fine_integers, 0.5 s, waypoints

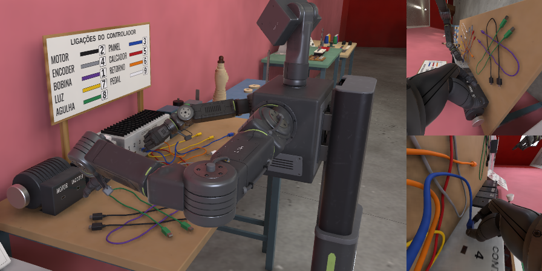R 638 -196 50, 75 8 -66, -8 100 3, 4, tips 13 28 104, 13 50 105, 5 38 52, -9 36 47, -18 35 43. L 450 370 168, 57 -5 -82, 8 100 0, 17, tips 13 -18 105, 13 -60 106, 6 -36 62, -8 -33 56, -18 -33 50. Base. Camera -175 1148 652, 37 -87 -33, -92 -40 2
63837,-19579,4965,-817,22877,722,365,1270,2763,10438,1343,4985,10505,512,3790,5212,-875,3648,4677,-1848,3533,4255,44998,36967,16771,1062,25275,-309,1743,1277,-1828,10459,1254,-6037,10576,556,-3625,6208,-846,-3344,5598,-1759,-3332,5008,0,0,0

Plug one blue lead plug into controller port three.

63967,-19533,4942,-810,22868,727,0,1533,5541,9213,1863,2299,9134,507,3795,5210,-905,3593,4647,-1814,3532,4248,45019,36969,16752,1063,25281,-307,1757,1269,-1837,10459,1257,-6043,10583,552,-3662,6137,-849,-3340,5587,-1778,-3334,4980,8,-3,2
